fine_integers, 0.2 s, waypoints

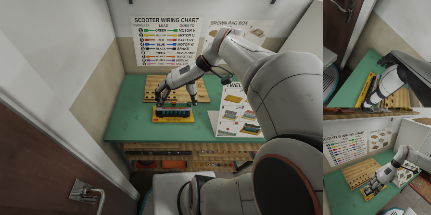R 418 60 211, 4 0 -100, 6 100 0, 136, tips 22 -16 175, 30 146 178, 6 149 178, -18 150 173, -40 147 146. Base. Camera 19 152 635, 66 -3 -75, -5 -100 0
41830,6032,21131,869,30990,-59,13630,2178,-1572,17522,2998,14599,17780,556,14905,17778,-1763,14951,17252,-3992,14679,14600,0,0,0

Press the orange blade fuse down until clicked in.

done
